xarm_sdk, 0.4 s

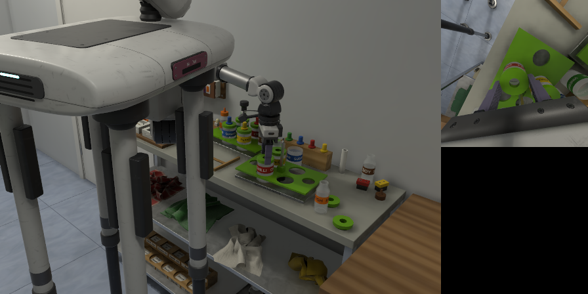R 493 -211 98, -1 0 -100, 87 49 0, 55. Base. Camera -710 -616 709, 82 39 -42, 44 -90 2
arm.set_servo_cartesian([492.7, -211.0, 97.7, -179.7, -0.1, 119.5])
arm.set_gripper_position(427)
base.move(0.0, 0.0, 0.0)

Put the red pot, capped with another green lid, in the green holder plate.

arm.set_servo_cartesian([492.8, -211.1, 96.7, -179.7, -0.1, 119.5])
arm.set_gripper_position(543)
base.move(-0.1, 0.2, 0.0)
